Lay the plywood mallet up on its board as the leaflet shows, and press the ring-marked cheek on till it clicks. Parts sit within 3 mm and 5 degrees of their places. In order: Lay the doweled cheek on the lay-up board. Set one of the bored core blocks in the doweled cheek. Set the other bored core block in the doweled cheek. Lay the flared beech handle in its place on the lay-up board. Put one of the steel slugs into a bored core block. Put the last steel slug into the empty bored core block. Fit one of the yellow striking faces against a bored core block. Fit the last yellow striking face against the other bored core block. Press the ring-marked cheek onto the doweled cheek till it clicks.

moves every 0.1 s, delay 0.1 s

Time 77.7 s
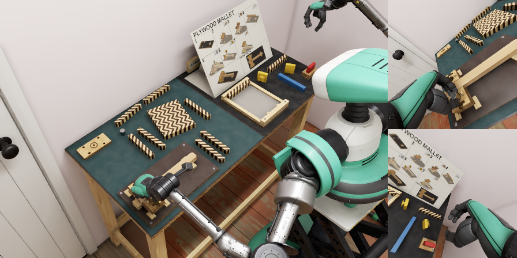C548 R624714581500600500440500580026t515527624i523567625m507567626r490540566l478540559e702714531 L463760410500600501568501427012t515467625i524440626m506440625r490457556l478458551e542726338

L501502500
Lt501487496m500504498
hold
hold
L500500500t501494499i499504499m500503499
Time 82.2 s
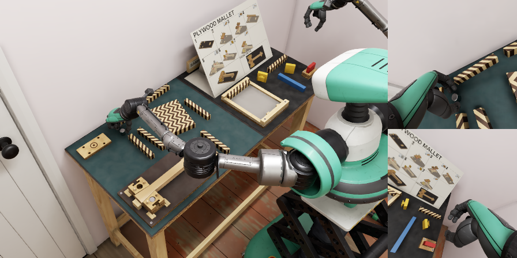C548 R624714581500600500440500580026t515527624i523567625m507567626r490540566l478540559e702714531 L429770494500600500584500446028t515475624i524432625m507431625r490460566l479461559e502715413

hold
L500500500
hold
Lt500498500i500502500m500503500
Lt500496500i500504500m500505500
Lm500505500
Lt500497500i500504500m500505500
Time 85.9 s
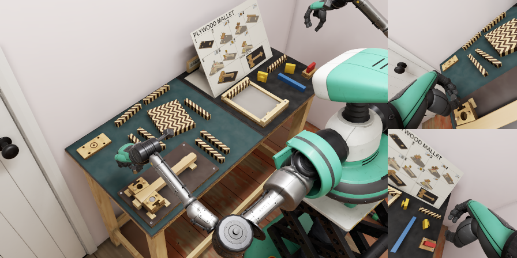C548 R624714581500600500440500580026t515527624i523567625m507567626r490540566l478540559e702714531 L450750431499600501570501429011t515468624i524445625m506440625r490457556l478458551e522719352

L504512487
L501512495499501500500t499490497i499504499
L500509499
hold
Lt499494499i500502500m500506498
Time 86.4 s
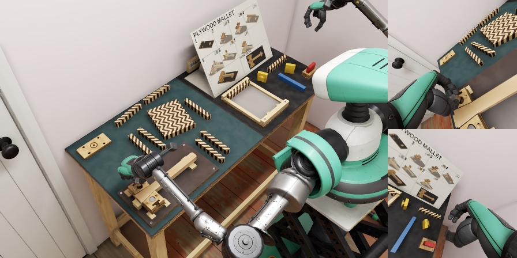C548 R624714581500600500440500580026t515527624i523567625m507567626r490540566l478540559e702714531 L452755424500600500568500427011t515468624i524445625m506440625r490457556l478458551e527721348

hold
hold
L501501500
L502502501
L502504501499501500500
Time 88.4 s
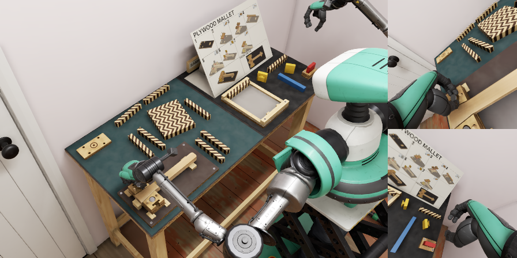C548 R624714581500600500440500580026t515527624i523567625m507567626r490540566l478540559e702714531 L452761424500600499568499426012t514469624i523445625m506440625r490457556l478458551e527721347

L500500500t500496499i500501500m500503499
Lt500501500i500501500m500501500
Li500499500m500499500
Lt500501500i500498500m500498500
Lt500502500i500497500m500497500
L501499500t500505500i500490500m500495500r500501502l500501502
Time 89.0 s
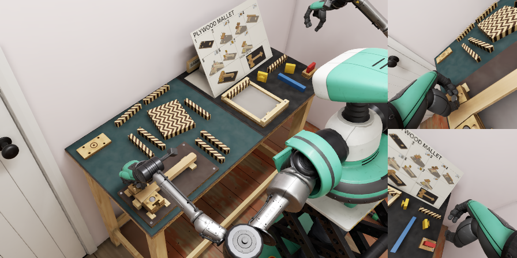C548 R624714581500600500440500580026t515527624i523567625m507567626r490540566l478540559e702714531 L452761424500600499568499426014t514471625i523444625m506439626r490457556l478458551e527721347

L500493500i500488500m500494500r500501504l500501503
L500485500t501502500r501503505l501503504
L501477502r500501506l501501505
L504472505500501500500e496500503
L512478515500503500500r500499503l500500503e495501505
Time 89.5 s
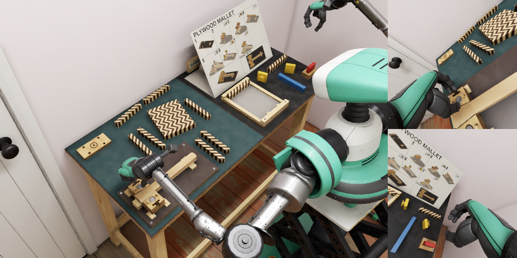C548 R624714581500600500440500580026t515527624i523567625m507567626r490540566l478540559e702714531 L452756425500600499568500426028t515475625i523432625m506432626r490460562l478461556e526720348

L521489525500505500500r500500502e495500505
L530495537500508500500r500500502e493498506
L537498545500510500500l501500501
L542500551500511500500
L543500552500511499500
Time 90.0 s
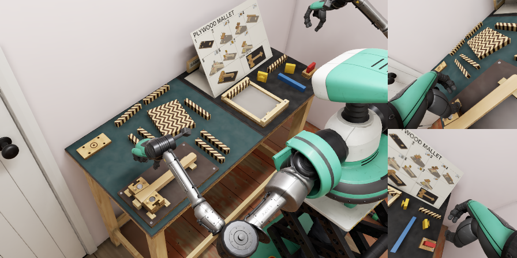C548 R624714581500600500440500580026t515527624i523567625m507567626r490540566l478540559e702714531 L465750440499600499559500419029t515475625i523432625m506432626r490460566l478461559e523720351

L544500552500512499500
L544500552501512500500
L544499553501511500500
L544499553501511499500
L544500552500512499500e478488539
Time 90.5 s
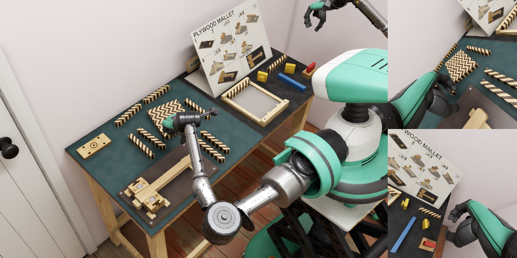C548 R624714581500600500440500580026t515527624i523567625m507567626r490540566l478540559e702714531 L489750467499600499541500409029t515475625i523432625m506432626r490459566l479461559e513715363

L543500552501512500500e480486543
L543499552501511500500e483485547
L543500552501511500500e486487552
L543499553501511500500e490488555
L543500552501511500500e494491556
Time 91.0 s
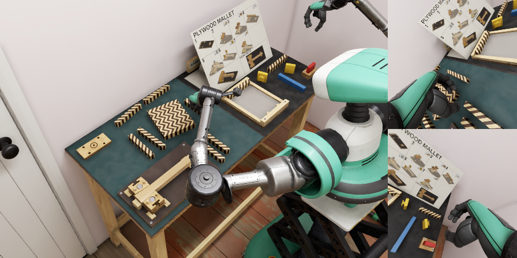C548 R624714581500600500440500580026t515527624i523567625m507567626r490540566l478540559e702714531 L513750495500600499520499402029t515475625i523432625m506432626r490459566l479461559e503708388

L544499552501511500500e499491557
L544500552500512500500e504492558
L543499552501512500500e510492559
L543500552501511500500
L543499553501511500500
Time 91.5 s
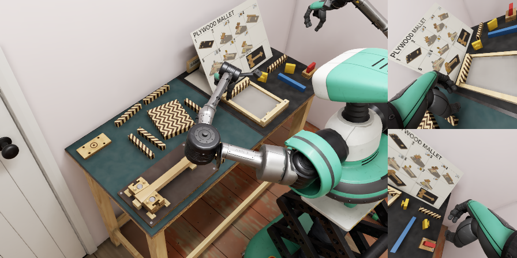C548 R624714581500600500440500580026t515527624i523567625m507567626r490540566l478540559e702714531 L537750522500600499499499400029t515475625i523432625m506432626r490459566l479461559e504703420

L543499553501511500500
L542500552501511500500e530502553
L542499552501511500500e536503552
L542499552501511500500e542506550
L542500551501511500500e548509546
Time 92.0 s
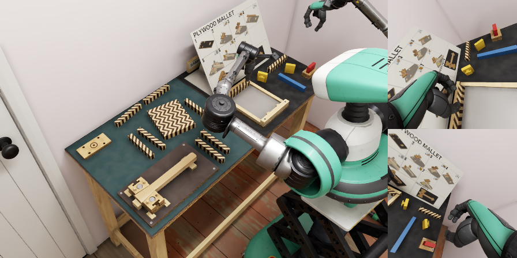C548 R624714581500600500440500580026t515527624i523567625m507567626r490540566l478540559e702714531 L560750550500600499478499402029t515475625i523432625m506432626r490459566l479461559e520704450

L536499545502510500500e549508540
L529502536502508500500
L517507523502505500500
L508512513
L501512506
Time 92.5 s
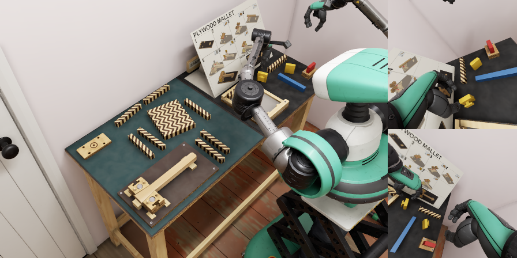C548 R624714581500600500440500580026t515527624i523567625m507567626r490540566l478540559e702714531 L579751571501600499462500407029t515475625i523432625m506432626r490459566l479461559e543708469

L499510501
L498505500
hold
L500500500
hold
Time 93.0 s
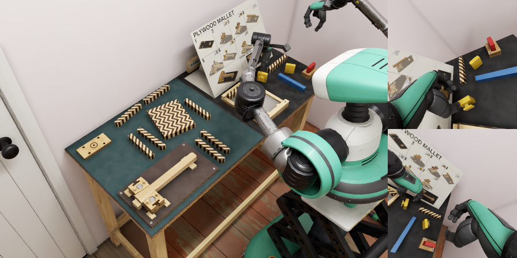C548 R624714581500600500440500580026t515527624i523567625m507567626r490540566l478540559e702714531 L579755572501600500462501407029t515475625i523432625m506432626r490459566l479461559e545711470

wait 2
L500502498499502500500t500497499m500502499
L501505496499503501500t501492499i500503500m500504499r500500499l500500499
L502510495500504501500t500498500i500501500m500501500r500501500l500500501
L501514494500504500500t500496499i500502499m500502499r500500499l500500499
L500516495500503500500t499503500i501500500m500499500r500500501l500500501
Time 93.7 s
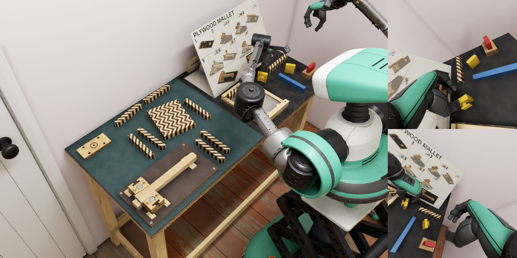C548 R624714581500600500440500580026t515527624i523567625m507567626r490540566l478540559e702714531 L580758571500600500459500409021t516470624i523433625m506434625r490460566l479461559e544712470

L500514497i500500501
L501511499
L500507500
hold
L500501500
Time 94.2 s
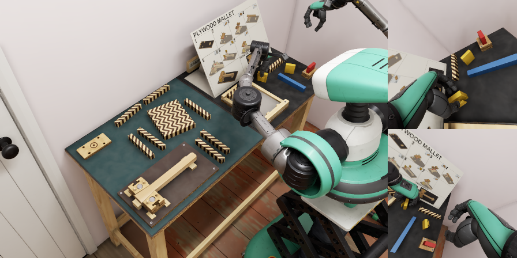C548 R624714581500600500440500580026t515527624i523567625m507567626r490540566l478540559e702714531 L580765570500600500456500410024t515473624i524433626m506434625r490460566l478461560e542716469

hold
hold
Lt500498500i500505499m500502500
Lt500496500i500507499m500504500
Li500506500
Lt500497500i500504500m500504500
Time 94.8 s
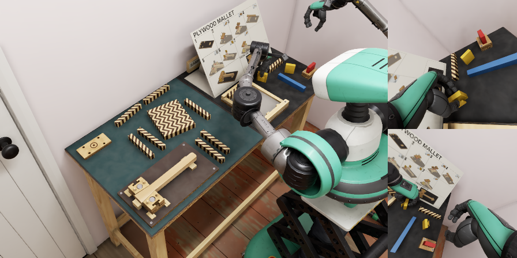C548 R624714581500600500440500580026t515527624i523567625m507567626r490540566l478540559e702714531 L580765570500600500456500410018t515470624i524439625m506436625r490460567l478461560e543716469

Lt500497500i500505500m500504500
Li500505500m500504501
Lt500501500i500501500m500504500
Lm500505500
Lt501496499i500503499m500501499r500500499
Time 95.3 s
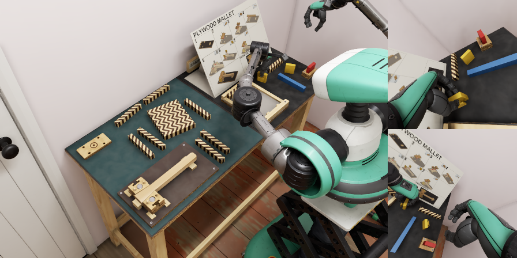C548 R624714581500600500440500580026t515527624i523567625m507567626r490540566l478540559e702714531 L580765570500600500456500410012t515470624i524443626m506442626r490460567l478461560e543716469

Lt501489497i499506498m500502498r500500498l501500498
Lt501484496i499508498m500504498r500500497l501500497
Lm500506498r500500497
L500498499i498508497m499506497r500500497l501500497
L500494499t502487496r500500497
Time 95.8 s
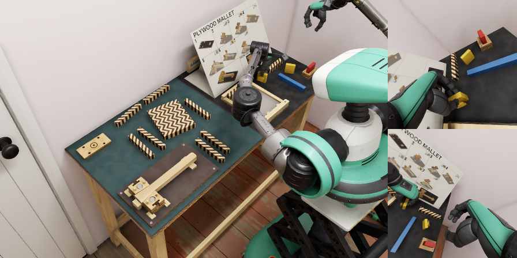C548 R624714581500600500440500580026t515527624i523567625m507567626r490540566l478540559e702714531 L580765570500600500456500410009t515467624i524444626m507442625r490460563l479461557e543716469

L500486500r500500497l500500498
L500474500r500500497l500500498
L500465499e501480500
L495464494500499500500r500499497l500499498
L489469488500497500500
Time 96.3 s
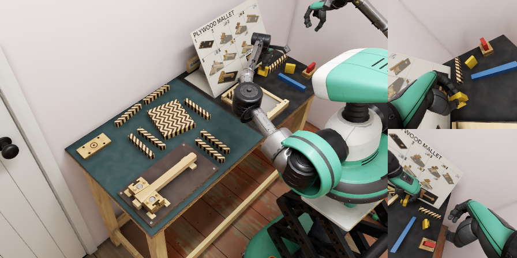C548 R624714581500600500440500580026t515527624i523567625m507567626r490540566l478540559e702714531 L579753569499600500456500410009t515467624i524444626m506442625r490460559l479461554e543711469

L479480478499494500500
L469491468499492499500m500505498r500499499l500499499
L461498460500491499500e453491460
L457499454500489500500
L455499452499488500500r499499499l500499499
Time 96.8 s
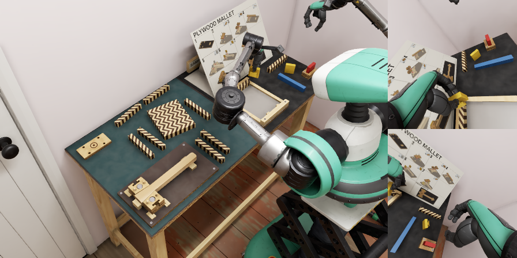C548 R624714581500600500440500580026t515527624i523567625m507567626r490540566l478540559e702714531 L564746554500600500469500405009t515467624i524444626m506442625r490458557l478459552e526704457

L455500452499489499500
L455501452499489499500e470499448
L455500452499488500500e476498448
L455499452499488500500e480500445
L455500451499489500500e485503446
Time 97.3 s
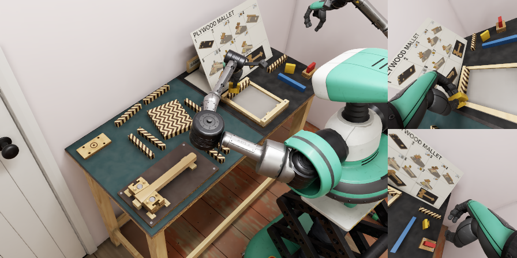C548 R624714581500600500440500580026t515527624i523567625m507567626r490540566l478540559e702714531 L540746529500600500490500400009t515467624i524444626m506442625r490458556l478458551e507703429

L455501452499489500500e489506445
L454500452499489500500e494505446
L454501452499488500500
L455499452499488500500
L455499452499489500500
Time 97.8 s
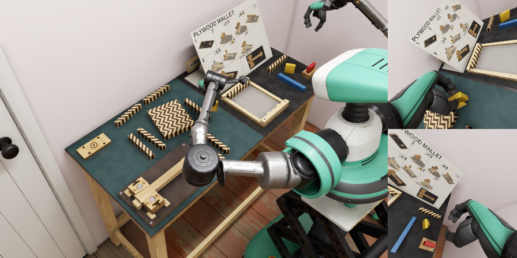C548 R624714581500600500440500580026t515527624i523567625m507567626r490540566l478540559e702714531 L516746504500600500512500401009t515467624i524444626m506442625r490458556l478458551e502706400

L455500452499489500500
L455500452499488500500
L455500452499488500500
L455500452500489500500
L456500452500489500500
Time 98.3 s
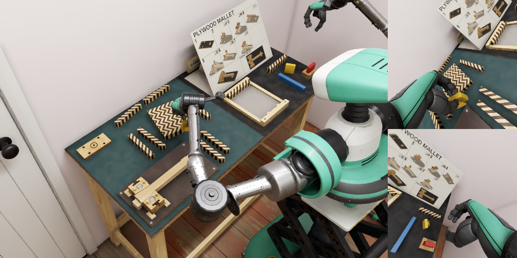C548 R624714581500600500440500580026t515527624i523567625m507567626r490540566l478540559e702714531 L492746479500600500532500405009t515467624i524444626m506442625r490458556l478458551e507712375

L456500452499488500500
L455500452499488500500
L456500453499489500500
L456499453500489500500e512506483
L456500453500488500500e510506487
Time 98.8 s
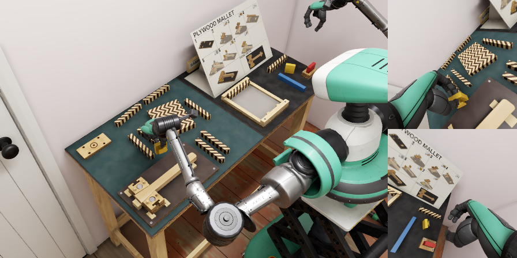C548 R624714581500600500440500580026t515527624i523567625m507567626r490540566l478540559e702714531 L467746454501600500551499414009t515467624i524444626m506442625r490458556l478458551e515715360

L457500454499489500500e507505490
L463499460499490501500e505502493
L470500467500492501500e503501495
L480504478500495500500e502501497
L488508488499497500500e501501498
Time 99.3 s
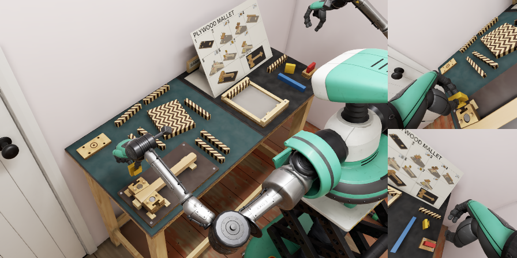C548 R624714581500600500440500580026t515527624i523567625m507567626r490540566l478540559e702714531 L447746433501600500566500425009t515467624i524444626m506442625r490458556l478458551e519717355

L495509495e501501498
L499506499e501501498
L501503500e501501498
Le501500499
L500500500
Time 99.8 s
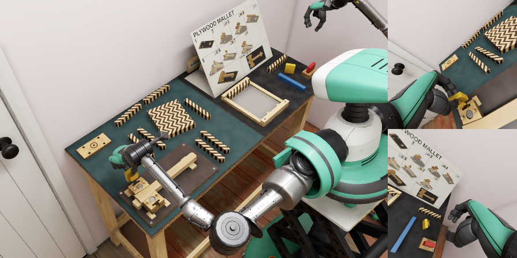C548 R624714581500600500440500580026t515527624i523567625m507567626r490540566l478540559e702714531 L445750431501600499567499426009t515467624i524444626m506442625r490458556l478458551e519717355

hold
hold
Li498509497r500499500
L500499500501499500500
L500500500501498501500
L501502499502497501500
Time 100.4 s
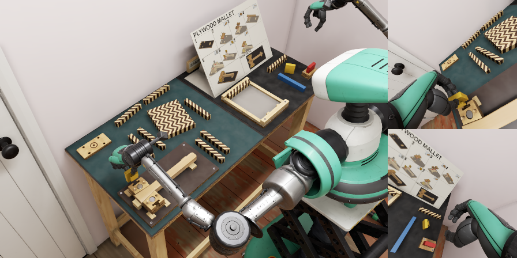C548 R624714581500600500440500580026t515527624i523567625m507567626r490540566l478540559e702714531 L445750431501600500568499426009t515467624i524444626m506442625r490457556l478458551e519717355

L501503498503496501500
L500503498502496501500
L500503499501497500500
L501504499501498500500
L501506499501499501500m500504499
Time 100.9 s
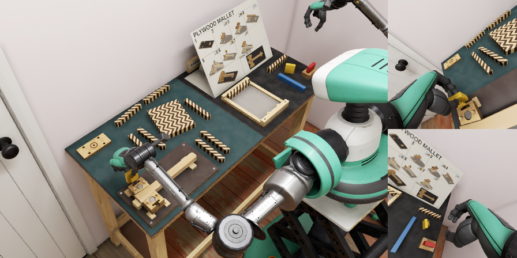C548 R624714581500600500440500580026t515527624i523567625m507567626r490540566l478540559e702714531 L445752431499600503572503431009t515467624i523444626m506442625r490457556l478458551e521718353

L501507499501500501500
L502507499
L502506499
L500504499
L499503500
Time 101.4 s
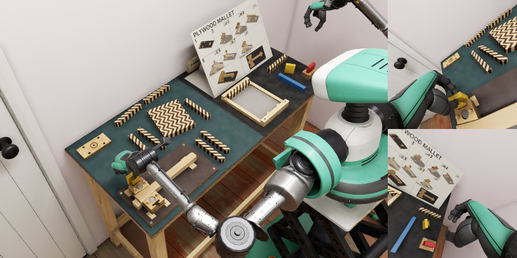C548 R624714581500600500440500580026t515527624i523567625m507567626r490540566l478540559e702714531 L446755430498600504572504431009t514467624i524444626m506442626r490457556l478458551e522718352

L498503500
L499503499
L501503499501500501500
L501503500
L501501500501500501500
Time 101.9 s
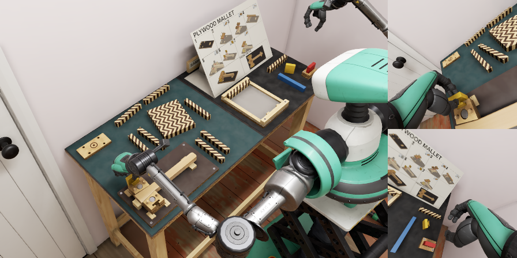C548 R624714581500600500440500580026t515527624i523567625m507567626r490540566l478540559e702714531 L446757430498600505572505431009t514467624i524444626m506442626r490457556l478458551e523718351

hold
hold
hold
L500502500499498501500
L500504499498496503500
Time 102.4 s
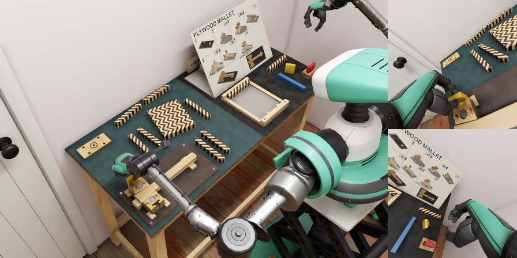C548 R624714581500600500440500580026t515527624i523567625m507567626r490540566l478540559e702714531 L446757430497600506572506431009t514467624i524444626m506442626r490457556l478458551e523719351

L500505499498497502500
L500504499
L499505501498500498500
L499506501497500497500
L499505501497500498500
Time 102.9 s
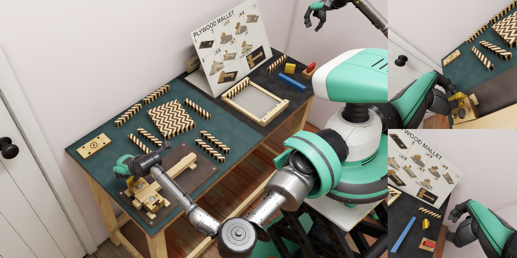C548 R624714581500600500440500580026t515527624i523567625m507567626r490540566l478540559e702714531 L445760430496600502575505434009t514467624i524444626m506442626r490457556l478458551e523718351

L500503500498500499500
L500501500
hold
hold
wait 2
R499500501500504500500 L500501500t501493498i499505498m500503499
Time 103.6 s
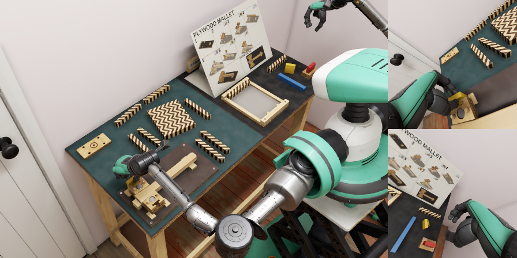C548 R624714581500600500440500580026t515527624i523567625m507567626r490540566l478540559e702714531 L445762430498600499575501434009t514467624i524444626m506442626r490457556l478458551e521718352

R497500502500508500500 L500502500t501500500i500501500m500501500
R494499503500515500500 Lt500501500i500499500m500499500
R491500505500523500500 Lt500501500i500498500m500498500
R488504507500530500500 Lt500501500i500497500m500497500
R487511508500534500500 L500499500t500502500i500497500m500497500
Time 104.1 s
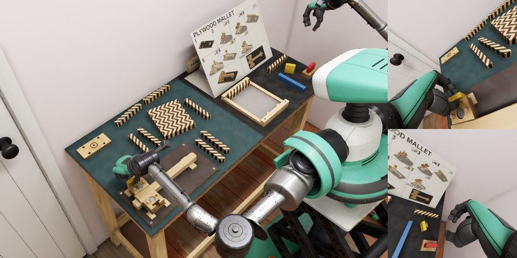C548 R622714582500600500459500591026t515527624i523567625m507567626r490540566l478540559e698714534 L445762430498600499575501434013t514470624i524443626m506441626r490457556l478458551e521718352

R487519508500534499500 L500493500t500509500i500489500m500491500r500502503l501502502
R487528508500532499500 L500484500t501515500i500485500m500487500r500503504l500501503
R490534506500526500500 L500471501t501517500i500482500m500484500r500502506l501502506e497501502
R494537504501520500500e493505502 L500461501t500516500i500483500m500483500l500500504e495501505
R497538502500512500500e502502499 L500458500i500488499m500487499l500500502
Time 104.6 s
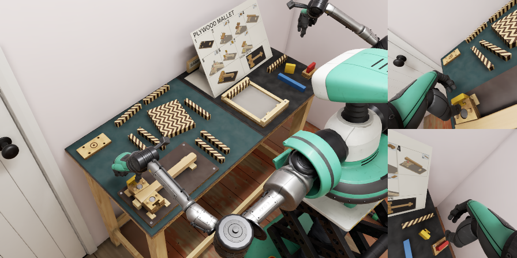C548 R615726586500600500516500599026t515527624i523567625m507567626r490540566l478540559e685716539 L445756430498600499575501434043t515484624i524426626m506426626r490460561l478460555e521718353

R499537501500505500500 L500462500t500504500r500500502l500500502
R500539500 L500475500r500500502
R500537500 L500486500i500499500r500500502
R500535500 L500494500r500500502l501500501
R500530499 L500498500
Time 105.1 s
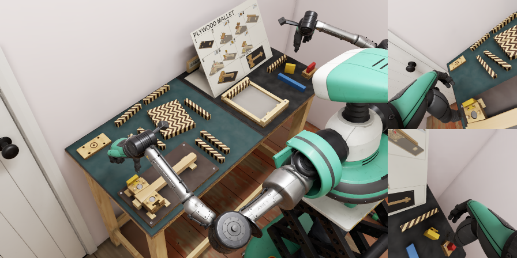C548 R614746587500600500527500596026t515527624i523567625m507567626r490540566l478540559e687720538 L445740430498600499575501434064t515493624i524414625m506413625r490460565l478460558e519717355

R500522499
R501514499 Ll500501501
R501506500
hold
hold
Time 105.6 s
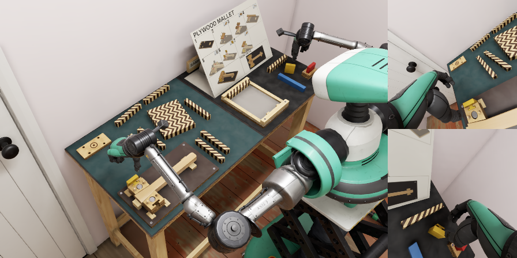C548 R614757587500600500527500596026t515527624i523567625m507567626r490540566l478540559e689723537 L445739430498600499575501434065t515493624i524413625m506413625r490460566l479461560e519717355

R498501498
R496503496500499500500
R494508494
R494512493500499500500
R495514495500499500500
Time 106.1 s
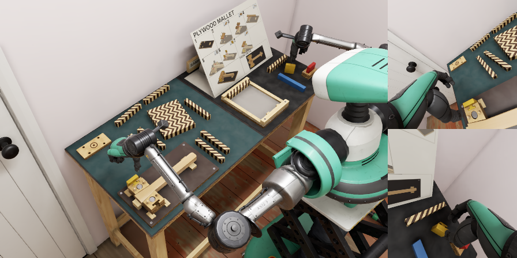C548 R612759585500600500526500597026t515527624i523567625m507567626r490540566l478540559e688724537 L445739430498600499575501434065t515493624i524413625m506413625r490460566l478461560e519717355

R497514497500499500500
R499511498
R500507499
R500503500
hold
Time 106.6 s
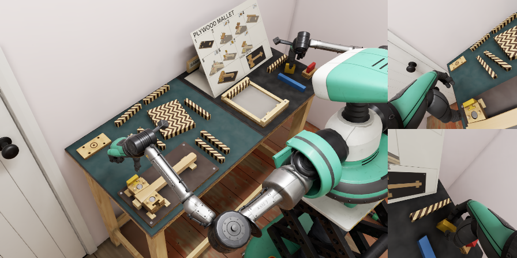C548 R611765584500600500525500597026t515527624i523567625m507567626r490540566l478540559e688726537 L445739430498600499575501434065t515493624i524413625m506413625r490460566l478461560e519717355

hold
Rt500501500i500498500m500496499
Rt500503500i500496500m500494499
Ri500496500m500495500
Rt500503500i500496500m500496500
Rt500503500i500496500m500495500
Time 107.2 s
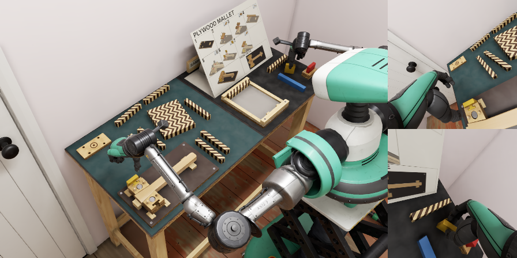C548 R611765584500600500525500597018t515529624i523563625m507562625r490540566l478540559e688726537 L445739430498600499575501434065t515493624i524413625m506413625r490460566l478461560e519717355

Ri500496500m500495500
Rt500503500i500496500m500495500
Rt500498500i500495500m499500500
Ri500495500m500501500
Rt500504499i500499499m500497499
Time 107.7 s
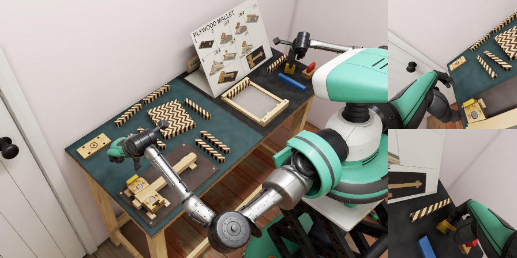C548 R611765584500600500525500597013t515530624i524557626m506557626r490540566l478540559e688726537 L445739430498600499575501434065t515493624i524413625m506413625r490460566l478461560e519717355

Rt501512498i499499499m500494498r500500498l501500498
Rt501517496i499497498m499492497r500500497
R500499500t501514496i499494498r500500497l501500497
R500494500t501514496i499493498m500492497r500500497
R500486500r500500497l500500498
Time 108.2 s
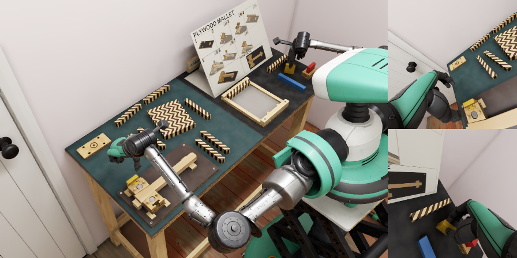C548 R611765584500600500525500597010t516533624i524558625m506556626r490540563l479540557e688726537 L445739430498600499575501434065t515493624i524413625m506413625r490460566l478461560e519717355

R500473500m500492496r500500497l500500498
R499464498
R495465492500498500500r500501497l500501498
R490472484500495500500
R482483471500492500500r500501498l500501498
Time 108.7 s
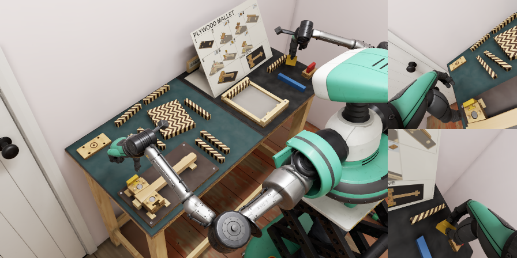C548 R610750582500600500523500597009t516532624i524557625m507556626r490541559l479540553e686722538 L445739430498600499575501434065t515493624i524413625m506413625r490460566l478461560e519717355

R474492460500490500500
R468498450499487500500r499501498l500501498
R466500445499486500500e480493505
R465500444499486500500e477483506
R465499444499485500500e474475505
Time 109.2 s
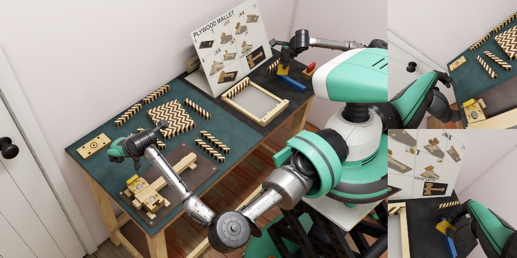C548 R595747558500600500501500600009t516532624i523557625m507556626r490542556l478542551e679721541 L445739430498600499575501434065t515493624i524413625m506413625r490460566l478461560e519717355

R465500443499485500500e469472503
R465499443499485500500e466472501
R465500444499485500500e462477499
R465499444499486501500e457478495
R465499444499486501500e456483493
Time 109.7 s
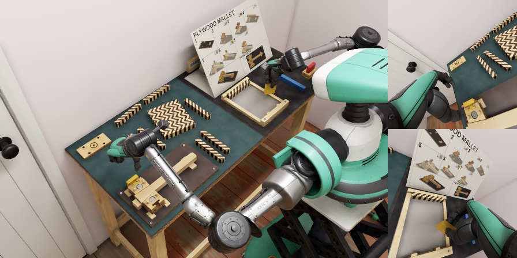C548 R576747528500600500474500596009t516532624i524557625m507556626r490542556l478542551e661707542 L445739430498600499575501434065t515493624i524413625m506413625r490460566l478461560e519717355

R464499444500485500500
R464499444500485500500
R465499444499485501500
R465499444499485501500
R465499445500486501500e457487474
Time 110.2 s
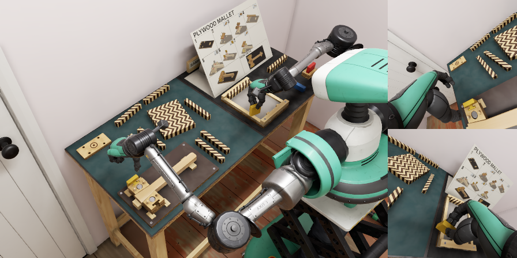C548 R557747498500600500449500586009t516532624i524557625m507556626r490542556l478542551e636701536 L445739430498600499575501434065t515493624i524413625m506413625r490460566l478461560e519717356

R469499451500487501500e464484473
R474500458499489500500e471490476
R481500470499492500500e480499484
R488499483500495501500e488501490
R495499493e496499496
